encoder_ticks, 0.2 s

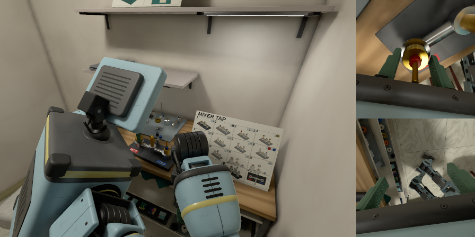R joints 159 72 -84 134 -52 110 -59, 299 -301 218, 0 0 -100, -77 -63 0, 110. L joints 127 63 -81 139 -79 97 -125, 353 247 82, 1 0 -100, -36 -93 0, 52. Torso joints 333. Base. Camera 99 -544 687, 48 72 -51, 83 -55 1
3854,2867,1092,3577,1462,3294,1373,110,3495,2767,1127,3626,1154,3154,628,52,333,0,0,2048

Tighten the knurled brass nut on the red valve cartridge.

3854,2867,1092,3577,1462,3294,1373,110,3494,2767,1128,3626,1155,3155,616,57,333,0,0,2048
